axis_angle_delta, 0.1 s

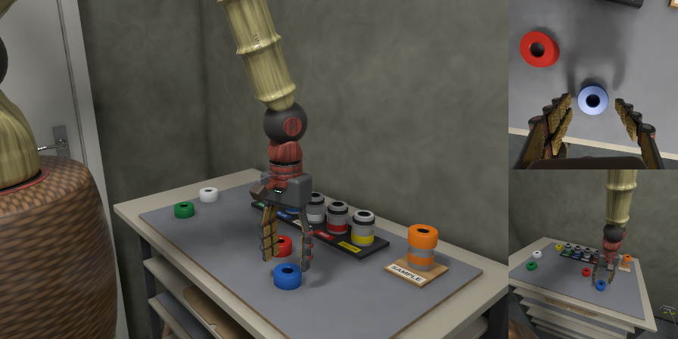R 499 -194 923, 1 0 -100, 20 -98 1, 73. Base. Camera -14 -751 1360, 58 75 -31, 78 -62 -3

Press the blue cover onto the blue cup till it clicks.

position: 0.0 0.0 -2.1
base: 0.0 0.0 0.0
